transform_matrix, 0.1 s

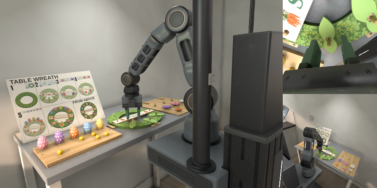R 366 124 49, 0 -1 -100, -62 -78 0, 43. Base. Camera -385 625 347, 78 -58 -21, -61 -79 -6
matrix: 0.783 -0.623 0.001 0.366 -0.623 -0.783 -0.006 0.124 0.004 0.004 -1.000 0.049; gripper: 0.043
base: 0.000 0.000 0.000

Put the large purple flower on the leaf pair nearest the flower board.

matrix: 0.805 -0.594 -0.001 0.377 -0.594 -0.805 -0.007 0.081 0.004 0.006 -1.000 0.060; gripper: 0.062
